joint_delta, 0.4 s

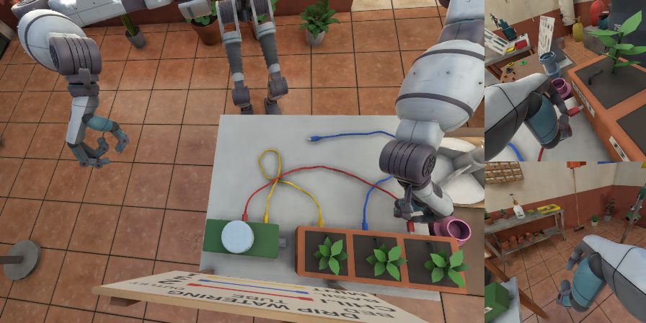R joints 154 87 -100 126 -118 80 -68, 682 -458 244, 47 33 -82, 49 -87 -7, 13, tips 24 35 133, 26 82 135, 9 54 93. L joints 142 36 -119 79 -111 74 -56, 965 299 46, 23 -15 -96, -35 -93 6, 0, tips 24 -44 133, 28 -67 136, 9 -56 78. Torso joints 281. Base. Camera 986 -83 792, -36 -7 -93, 17 98 -14

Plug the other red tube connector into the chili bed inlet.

R500500500499500499500501t500500500i500500500m500500500 L497495501490501498496500t501493497i501505497m500500500 B500500500
